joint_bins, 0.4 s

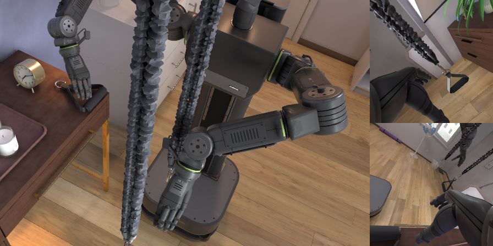R joints 57 115 -75 121 131 -52 -72, 304 -405 940, 0 0 -100, 50 87 0, 71, tips 13 -1 106, 18 81 107, 3 84 105, -10 83 102, -24 83 88. L joints 120 18 -126 96 -102 53 -96, 587 47 999, 0 0 -100, -100 0 0, 81, tips 13 10 103, 18 -89 104, 3 -89 105, -11 -90 102, -24 -88 86. Torso joints 692. Camera 1009 145 1846, -63 -16 -76, -42 89 16

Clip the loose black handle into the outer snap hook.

130 125 108 120 131 102 63 215 128 126 127 128 128 128 128 123 128 128 127 128 128 127 129 128 128 128 128 128 128 128 255 128 128 128 128 128 128 128 128 128 128 128 128 128 128 128 128
